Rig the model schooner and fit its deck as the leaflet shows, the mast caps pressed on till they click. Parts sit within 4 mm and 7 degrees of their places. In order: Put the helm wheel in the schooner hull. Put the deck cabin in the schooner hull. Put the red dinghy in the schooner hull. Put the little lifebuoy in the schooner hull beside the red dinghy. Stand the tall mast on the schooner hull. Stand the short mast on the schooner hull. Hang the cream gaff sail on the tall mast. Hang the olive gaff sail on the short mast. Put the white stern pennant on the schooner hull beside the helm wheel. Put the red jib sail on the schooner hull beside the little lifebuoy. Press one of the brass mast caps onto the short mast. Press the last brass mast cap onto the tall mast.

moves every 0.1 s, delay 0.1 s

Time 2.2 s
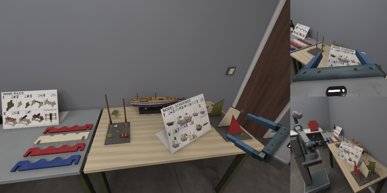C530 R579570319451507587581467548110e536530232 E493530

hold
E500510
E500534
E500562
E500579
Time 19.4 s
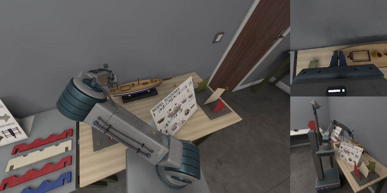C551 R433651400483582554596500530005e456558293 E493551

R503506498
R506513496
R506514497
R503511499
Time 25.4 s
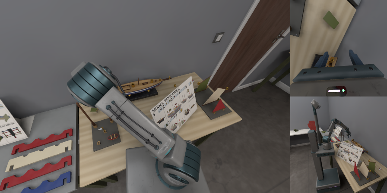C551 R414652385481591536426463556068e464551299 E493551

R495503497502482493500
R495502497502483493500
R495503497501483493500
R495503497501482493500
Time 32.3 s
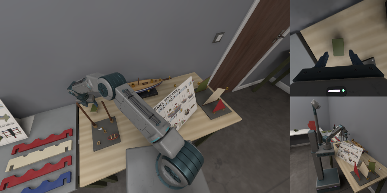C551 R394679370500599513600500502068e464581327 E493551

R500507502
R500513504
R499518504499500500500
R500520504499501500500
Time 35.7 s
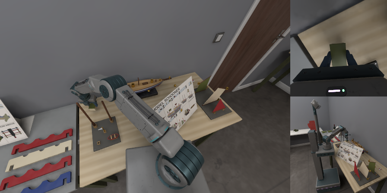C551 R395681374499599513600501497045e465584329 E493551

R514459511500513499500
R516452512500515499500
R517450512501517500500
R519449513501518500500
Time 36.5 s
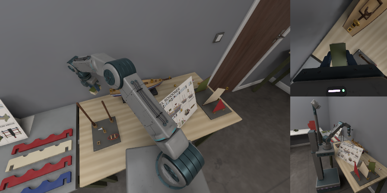C551 R410644385505599512589501454045e475565327 E493551

R540470523500519500500
R544477523500519500500e520483502
R547483522500519500500
R548489521500519499500
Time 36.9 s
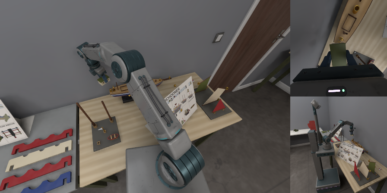C551 R430632395509599509570500428045e485556328 E493551

R549495520500518499500
R547503518501516500500
R542512514501515500500
R534523510500514499500
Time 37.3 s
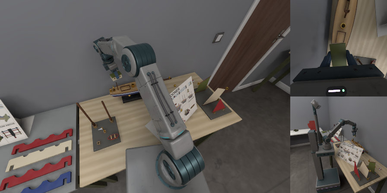C551 R450633403512599507550500413045e494552330 E493551

R524533506500513499500
R513542503500513500500
R505543501501512500500
R501537500500507500500
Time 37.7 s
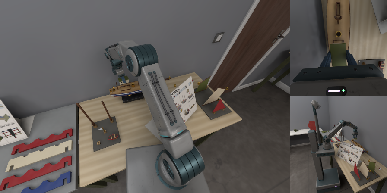C551 R457647405513599504534500406045e494555334 E493551

R500526500
R501514500
R500507499
R500503500501501500500
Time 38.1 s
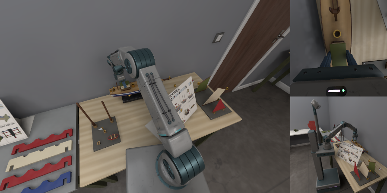C551 R457657405513599504530500405045e493560336 E493551

hold
R501500500500500500500
hold
hold
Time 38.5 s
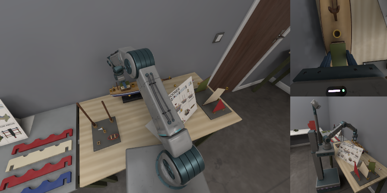C551 R457658405513599504530500405045e493561336 E493551

hold
R500505500500501501500
R500509500
R500510500
R500507500
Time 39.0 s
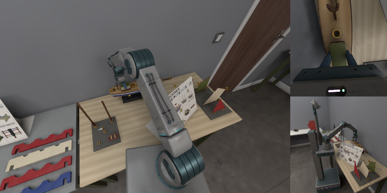C551 R457660405513599504529500404045e493561337 E493551

R500506500
R500505500
R500503500
hold
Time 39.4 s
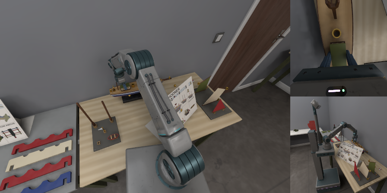C551 R457662405512599504529500404045e492563338 E493551

hold
R500501500501500500513
R500500500
hold
hold
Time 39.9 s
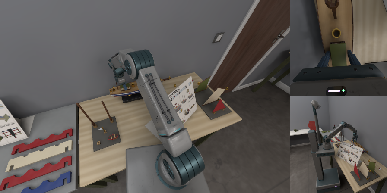C551 R457662405512599505529501404058e492562338 E493551

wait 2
R499491499
R497481498500501500500
R495473496500504500500
R493472494500509499500
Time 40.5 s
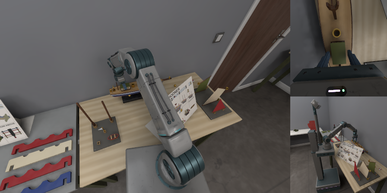C551 R456659404512599505528501404058e492560336 E493551

R493477493500514498500
R494484491500517497496
R494489490501519497500
R494491490501520497500
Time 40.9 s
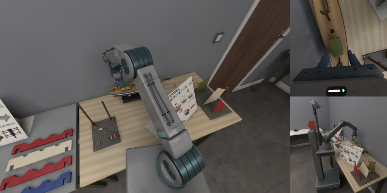C551 R453648401516599501507500400054e489557332 E493551

R493492489500519497500
R494493489499519498500
R494493489500519498500
R494493489500519497500
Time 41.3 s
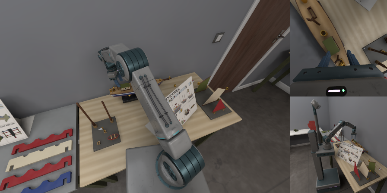C551 R451646397519598497481500402054e486558331 E493551

R493493488499519497500
R494494489499520498500
R494494489499519498500
R493494488499519498500
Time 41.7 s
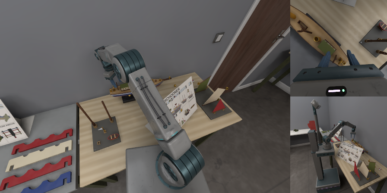C551 R448643392521597489454500411054e483558329 E493551

R493494488498519498500
R494494489498519498500
R494494489498519498500
R493494488498519499500
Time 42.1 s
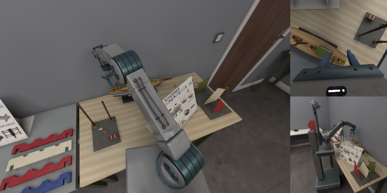C551 R445640387520596481431500428054e482559329 E493551

R494494489498519499500
R494494489498519499500
R494494489498519499500
R494494489498519499500
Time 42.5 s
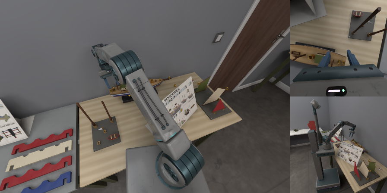C551 R442637381514595472412500453054e481558327 E493551

R494493489498519499500
R494493489498520499500
R494494489498520500500
R494494489497519500500
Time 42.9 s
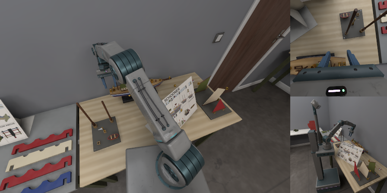C551 R439635377508594466403500477054e482556326 E493551

R494494489497519500500
R493494490498519500500
R493494490498519501500
R493493490498519501500e502490490
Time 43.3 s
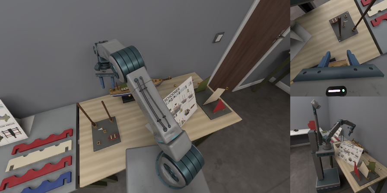C551 R436632372496592462400500509054e484552323 E493551

R494494490498519501500
R493494489497519501500
R494493490497519501500
R495493490498519501500
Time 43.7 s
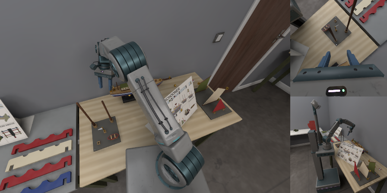C551 R433629368484590460407500537054e486546319 E493551

R494494490498519501500
R494493490498519502500
R494493491498519502500
R494493491499519502500
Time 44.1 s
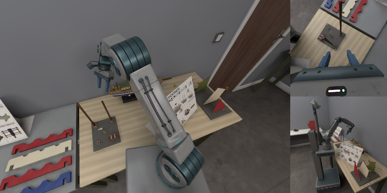C551 R430626363472589464421500562054e489540313 E493551

R494493491499519502500
R494493490498519502500
R495493490498519502500
R495493490499520502500
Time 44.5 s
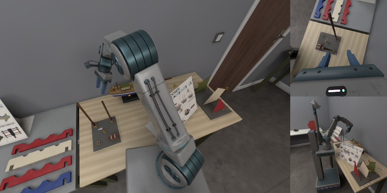C551 R428623359460587471442500581054e492534307 E493551

R495492490500520503500
R495492490499519503500
R495492491499519503500
R495493490500519502500
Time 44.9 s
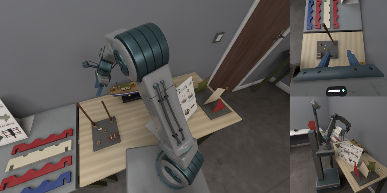C551 R425620355450585483468500595054e497528298 E493551

R496492490500519502500
R496491489500519503500
R496491490500518503500
R496491489500516502500
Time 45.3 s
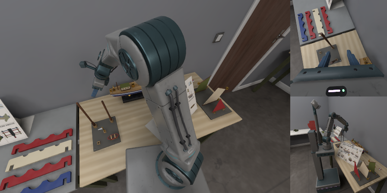C551 R424617351445583496493500600054e500524291 E493551

R496491487500511501500
R497492487500505501500
R499495492
hold
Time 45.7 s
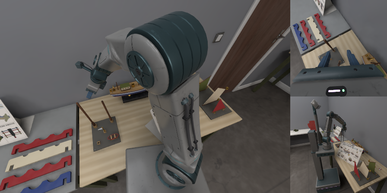C551 R422613346443582506510500600054e505521284 E493551

hold
hold
B499500503
B495500508
